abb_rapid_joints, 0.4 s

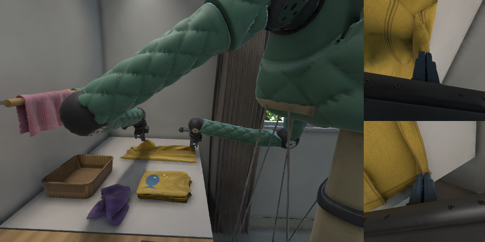R joints 11 13 -46 102 -17 -96 -4, 637 -39 44, 45 -33 -83, 61 -57 55, 2. L joints 39 47 -64 96 53 -45 94, 799 226 100, 42 -37 -83, 63 -54 56, 1. Torso joints 936. Base. Camera -176 723 494, 75 -61 -25, -63 -78 3
T_ROB_R: MoveAbsJ [11.3,12.9,-46.5,102.1,-16.8,-95.5,-4.0], vmax, fine, tool0;
T_ROB_R: g_MoveTo 2.3;
T_ROB_L: MoveAbsJ [39.1,47.0,-64.2,95.5,53.4,-45.4,94.1], vmax, fine, tool0;
T_ROB_L: g_MoveTo 1.0;
Set_torso [936.3];
Set_base [0.0,0.0,0.0];

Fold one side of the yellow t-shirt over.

T_ROB_R: MoveAbsJ [10.9,12.7,-49.9,101.0,-23.9,-95.3,-1.0], vmax, fine, tool0;
T_ROB_R: g_MoveTo 0.0;
T_ROB_L: MoveAbsJ [33.9,50.0,-63.6,95.9,52.0,-33.3,92.9], vmax, fine, tool0;
T_ROB_L: g_MoveTo 0.2;
Set_base [-0.1,0.1,0.0];
